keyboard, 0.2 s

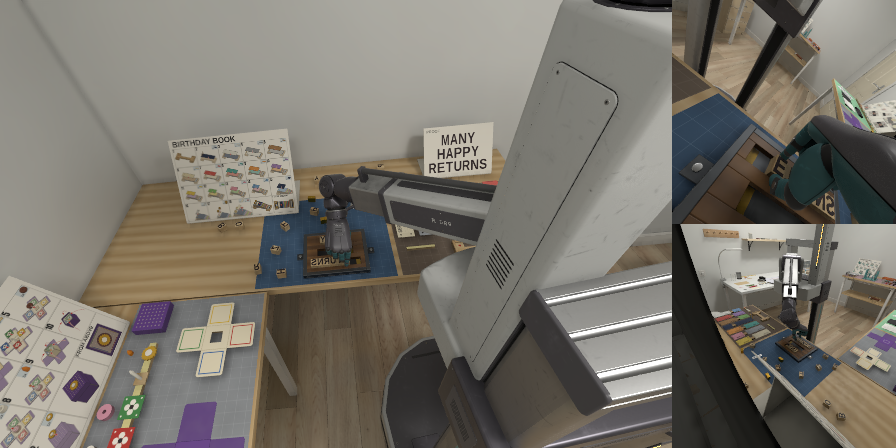R -37 816 629, 0 100 -1, 5 -1 -100, 5, tips 15 29 121, 15 67 123, 7 33 70, -8 29 64, -17 31 57. Base. Camera 848, -6 72 69, 100 8 0

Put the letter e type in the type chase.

> a1 x5 thumb 0 -4 2 index -1 4 1
